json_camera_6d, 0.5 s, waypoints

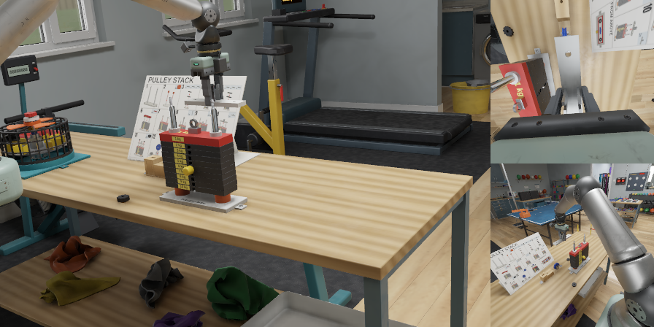R -85 -173 1578, 9 95 29, 60 -28 75, 36. Base. Camera 1294, -9 -95 -28
{"arm": {"position": [-0.085, -0.173, 1.578], "rotation": [-0.797, -0.103, 0.595, 0.597, -0.283, 0.751], "gripper": 0.036}, "base": [0.000, 0.000, 0.000]}

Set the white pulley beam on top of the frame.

{"arm": {"position": [-0.124, -0.203, 1.469], "rotation": [-0.795, -0.088, 0.600, 0.598, -0.280, 0.751], "gripper": 0.025}, "base": [0.000, 0.000, -0.001]}
